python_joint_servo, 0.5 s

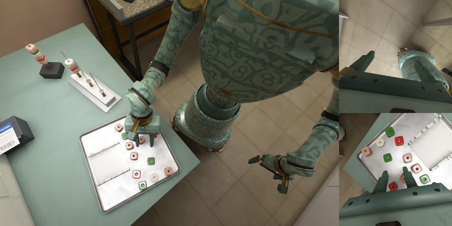R joints 32 11 -15 114 73 -133 -138, 524 -159 823, 36 23 -90, 54 -84 0, 40. L joints -8 34 -4 124 71 -120 62, 305 323 674, 0 0 -100, 0 -100 0, 110. Torso joints 247. Base. Camera 606 -28 1413, -37 -19 -91, -54 84 5
right.servo_j([0.565, 0.196, -0.262, 1.992, 1.277, -2.313, -2.412])
right.gripper.move(0.040)
left.servo_j([-0.148, 0.591, -0.068, 2.171, 1.241, -2.096, 1.088])
left.gripper.move(0.110)
torso.move(0.247)
base.move(0.000, 0.000, 0.000)

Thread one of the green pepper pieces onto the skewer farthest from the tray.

right.servo_j([0.673, 0.105, -0.350, 1.789, 1.146, -2.164, -2.564])
left.servo_j([-0.148, 0.592, -0.067, 2.172, 1.242, -2.097, 1.088])
